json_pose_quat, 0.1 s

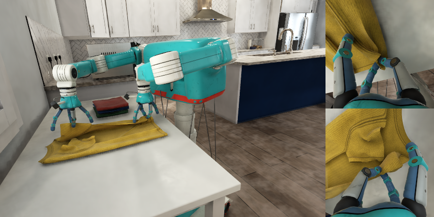R 592 -91 83, 7 2 -100, -6 -100 -3, 0, tips 0 -3 123, 75 0 122, 0 9 122, -75 0 121. L 272 -6 47, 1 0 -100, 8 -100 0, 0, tips 0 6 123, 75 0 122, 0 -7 122, -75 0 122. Base. Camera 767 710 374, -61 -72 -32, -75 66 -6
{"right": {"position": [0.592, -0.091, 0.083], "rotation": [0.013, -0.999, 0.031, -0.036], "gripper": 0.000, "thumb": [0.000, -0.003, 0.123], "index": [0.075, 0.000, 0.122], "middle": [0.000, 0.009, 0.122], "ring": [-0.075, 0.000, 0.121]}, "left": {"position": [0.272, -0.006, 0.047], "rotation": [0.002, -0.999, -0.039, -0.003], "gripper": 0.000, "thumb": [0.000, 0.006, 0.123], "index": [0.075, 0.000, 0.122], "middle": [0.000, -0.007, 0.122], "ring": [-0.075, 0.000, 0.122]}, "base": [0.000, 0.000, 0.000]}

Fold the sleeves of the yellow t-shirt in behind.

{"right": {"position": [0.595, -0.083, 0.073], "rotation": [0.016, -0.999, -0.003, -0.039], "thumb": [0.000, 0.027, 0.095], "middle": [0.000, -0.029, 0.083], "ring": [-0.075, 0.000, 0.122]}, "left": {"position": [0.273, -0.003, 0.042], "rotation": [0.002, -0.996, -0.092, -0.002], "thumb": [0.000, -0.022, 0.097], "index": [0.076, 0.000, 0.122], "middle": [0.000, 0.031, 0.083], "ring": [-0.076, 0.000, 0.122]}}
